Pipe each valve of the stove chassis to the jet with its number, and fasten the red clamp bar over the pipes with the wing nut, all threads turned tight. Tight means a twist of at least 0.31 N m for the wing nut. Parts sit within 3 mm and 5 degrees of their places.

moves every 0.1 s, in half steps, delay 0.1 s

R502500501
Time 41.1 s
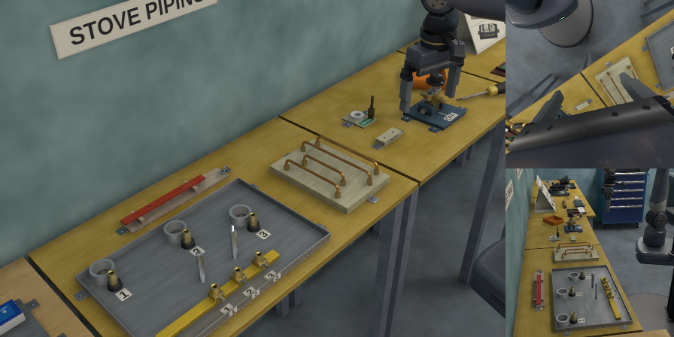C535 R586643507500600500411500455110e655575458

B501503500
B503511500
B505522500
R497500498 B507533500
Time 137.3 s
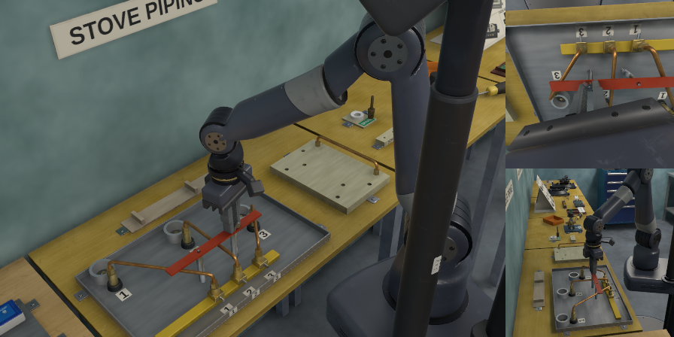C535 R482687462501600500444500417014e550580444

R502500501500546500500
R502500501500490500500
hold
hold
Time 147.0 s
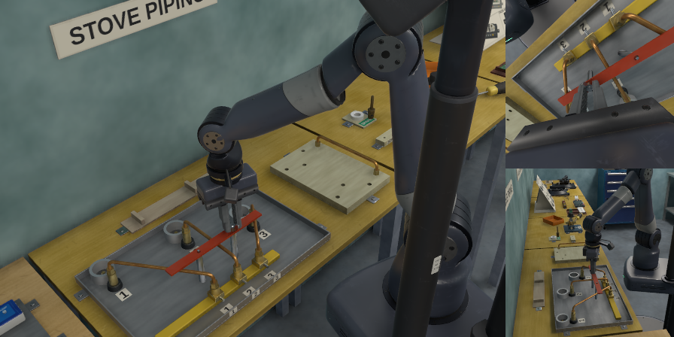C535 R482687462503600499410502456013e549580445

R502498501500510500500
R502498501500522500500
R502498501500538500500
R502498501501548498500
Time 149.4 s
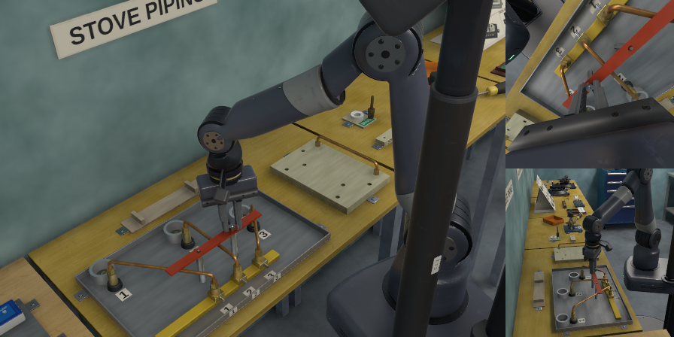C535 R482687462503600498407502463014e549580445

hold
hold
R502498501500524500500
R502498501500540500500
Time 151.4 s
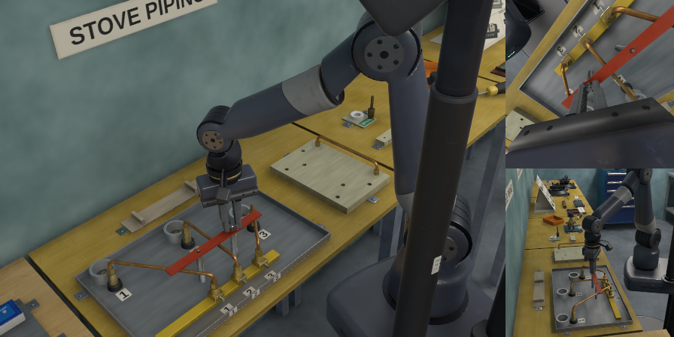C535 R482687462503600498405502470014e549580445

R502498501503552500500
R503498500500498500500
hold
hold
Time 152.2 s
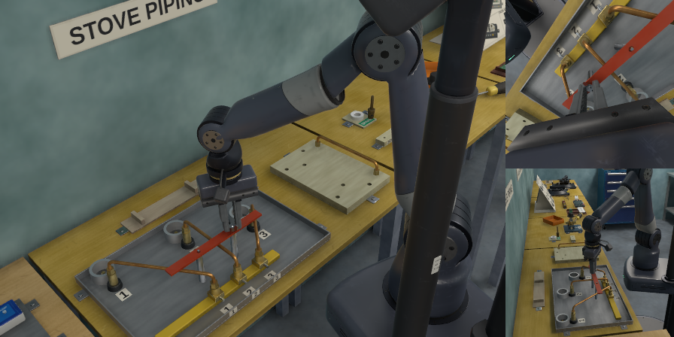C535 R482687462503600498404502473014e549580445

R502498501501552498500
R502498501501552498500
R503498500499486502500
hold
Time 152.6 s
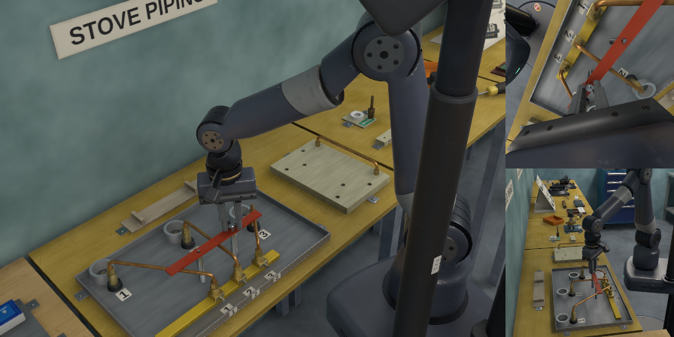C535 R482687462503600498400503492017e549580445

hold
hold
hold
R502498501501524498500
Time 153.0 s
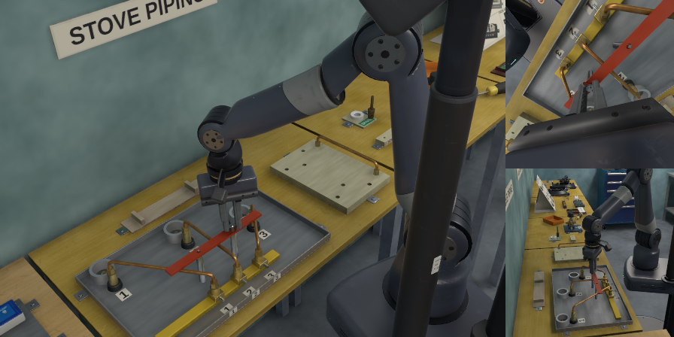C535 R482687462503600498402502479014e549580445

R502498501501540498500
R502498501501552498500
R502498501500498500500
hold
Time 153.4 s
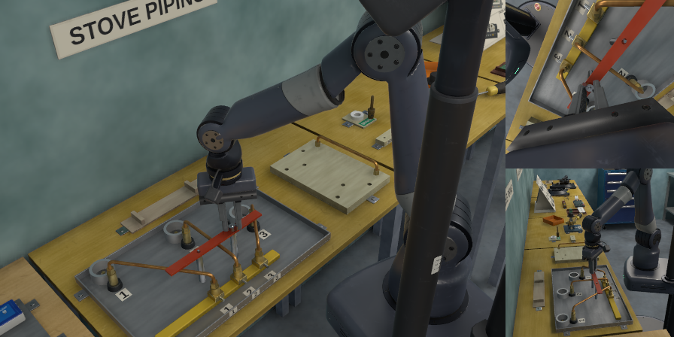C535 R482687462503600498400503493017e549580445

hold
hold
hold
R503498500500526500500
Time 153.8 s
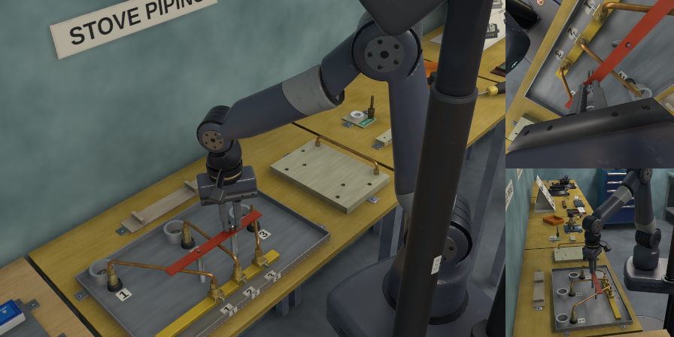C535 R482687462503600498402503482014e549580445

R503498500501542498500
R503498500501552498500
R502498501502552501500
R502498501500486500500
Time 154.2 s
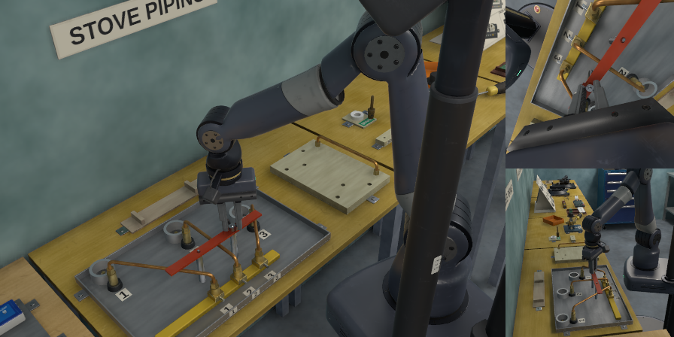C535 R482687462503600498400503501018e549580445

hold
hold
hold
hold
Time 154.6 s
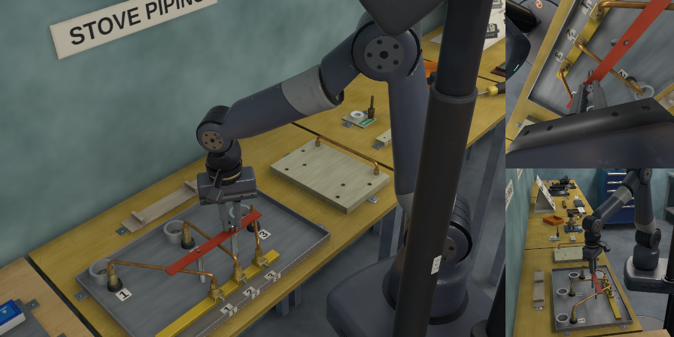C535 R482687462504600498401503487014e549580445

R503500500500526500500
R503500500501542498500
R503500500503552500500
R503500500503554500500
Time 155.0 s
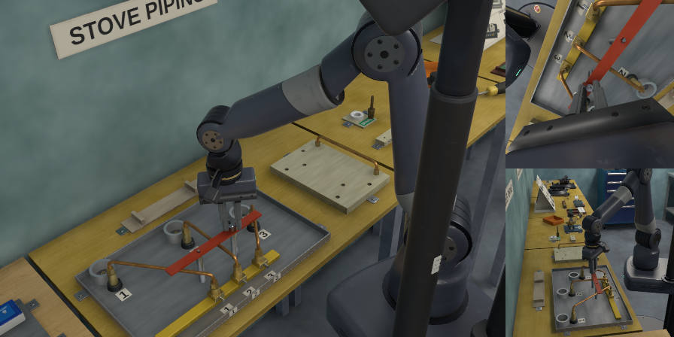C535 R482687462504600498400504500017e549580445

R502498501498488499500
hold
hold
hold
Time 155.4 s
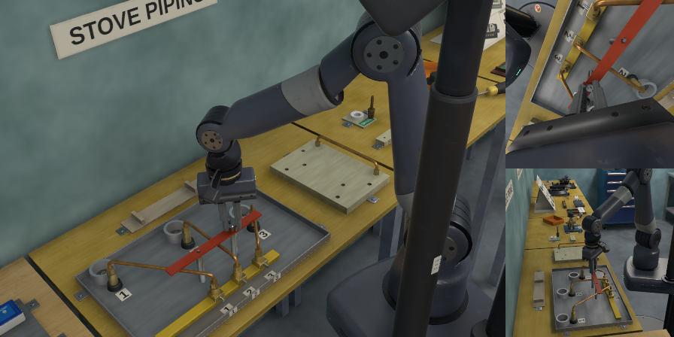C535 R482687462504600498400504493014e548580445

hold
R503498500503526500500
R503498500503542500500
R503498500501552498500
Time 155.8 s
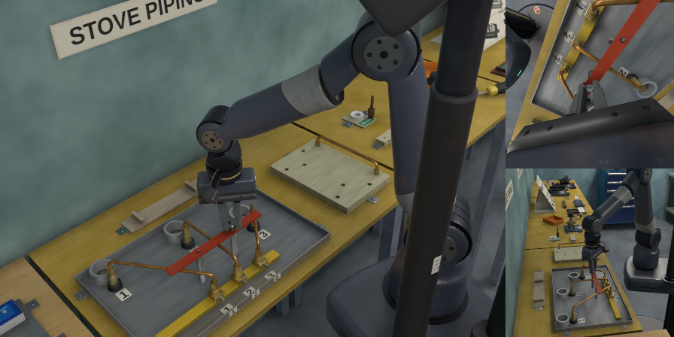C535 R482687462504600498400504500015e549580445

R502498501501554498500
R502498501500488500500
hold
hold
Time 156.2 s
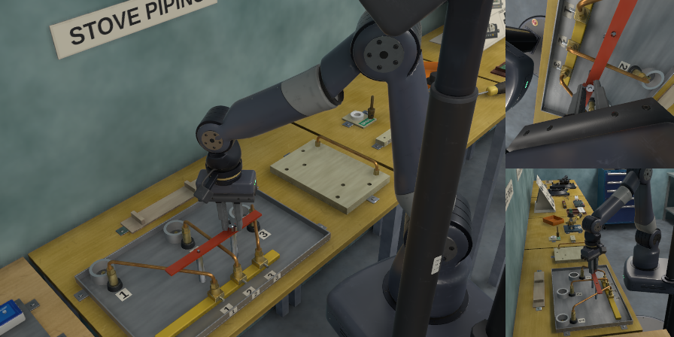C535 R482687462504600498400504499014e549580445

hold
hold
R503498500501528498500
R503498500501544498500
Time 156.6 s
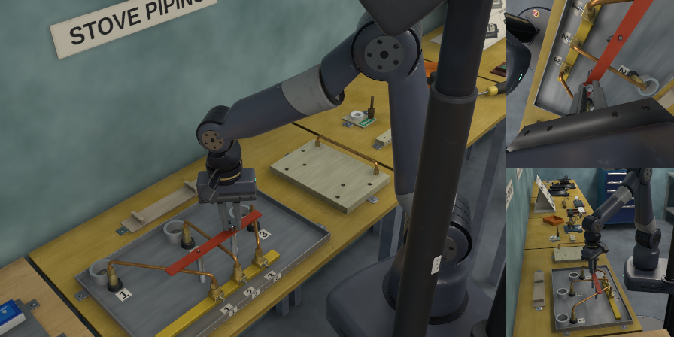C535 R482687462504600498400504501014e549580445

R503498500503552500500
R503498500503554500500
R502498501500490500500
hold
